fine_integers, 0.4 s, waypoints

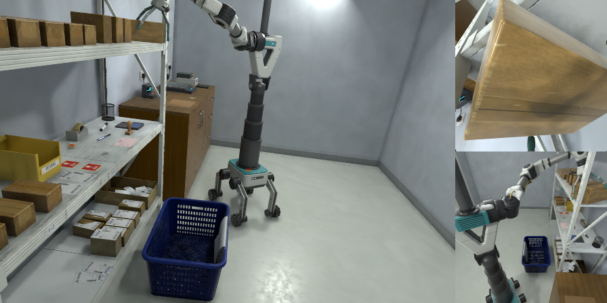R -28 -817 1323, -25 -32 -91, -11 -93 36, 175, tips 0 -125 183, 107 62 182, -107 62 182. Base. Camera 1876 -1318 1355, -80 48 -35, 47 87 10
-2846,-81659,132312,27590,-2261,-3269,17490,0,-12515,18281,10742,6229,18216,-10743,6231,18215,0,0,0

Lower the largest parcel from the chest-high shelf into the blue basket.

-2795,-80675,132234,27606,-2461,-3327,17490,0,-12483,18251,10744,6240,18206,-10745,6240,18206,-22,10,4
